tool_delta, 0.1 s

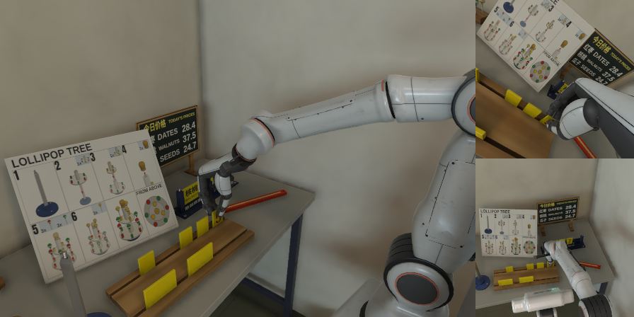R -58 494 740, 0 100 -1, -77 1 64, 5, tips 21 53 177, 33 79 179, 9 80 178, -14 57 94, -30 55 85. Base. Camera 562, 0 41 91, 100 -1 0

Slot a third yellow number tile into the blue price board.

R500500503500500500495t500500499i500498499m500495500r500500500l500500500 B500500500
